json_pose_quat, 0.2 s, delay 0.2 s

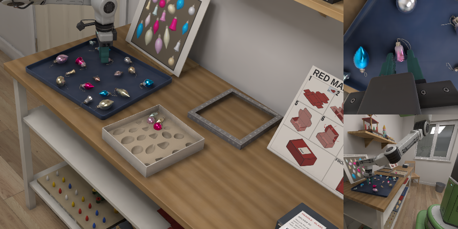R 781 184 26, 0 0 -100, -43 -91 0, 26. Base. Camera -292 -1285 1087, 57 57 -59, 75 -66 9
{"arm": {"position": [0.781, 0.184, 0.026], "rotation": [0.002, 0.976, -0.218, -0.001], "gripper": 0.026}, "base": [0.000, 0.000, 0.000]}

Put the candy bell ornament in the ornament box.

{"arm": {"position": [0.777, 0.170, 0.078], "rotation": [0.001, 0.978, -0.209, 0.000], "gripper": 0.024}}
